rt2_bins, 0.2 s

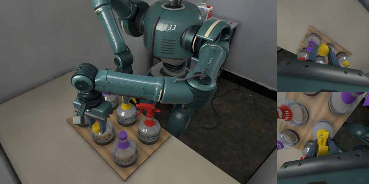R 320 -9 160, 1 -1 -100, -72 -70 0, 32. L 548 106 250, 0 0 -100, 35 -94 0, 32. Base. Camera 730 486 748, -53 -54 -65, -70 71 -1

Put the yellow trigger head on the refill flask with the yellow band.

0 129 128 128 128 128 78 255 128 128 128 128 128 128 255 128 128 128
